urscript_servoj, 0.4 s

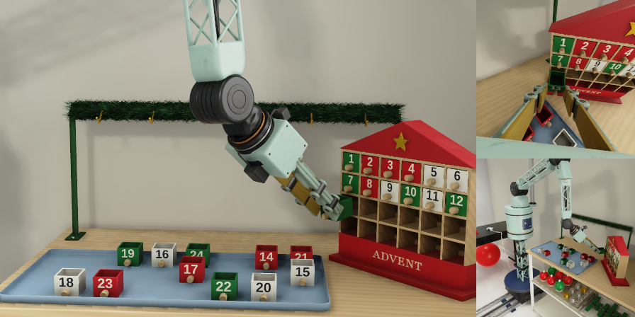R joints 6 62 112 128 45 7, 907 97 133, 57 50 -66, 66 -75 0, 43. Torso joints 341. Base. Camera 796 -1362 448, -4 99 -15, 100 4 1
servoj([0.1041, 1.0778, 1.9550, 2.2380, 0.7847, 0.1143])
rq_move(193)
set_torso([0.341])
set_base([0.000, 0.000, 0.0000])

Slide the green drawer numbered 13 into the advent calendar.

servoj([0.0976, 1.0797, 1.9461, 2.2391, 0.7809, 0.1217])
rq_move(207)
set_base([0.000, 0.000, 0.0001])
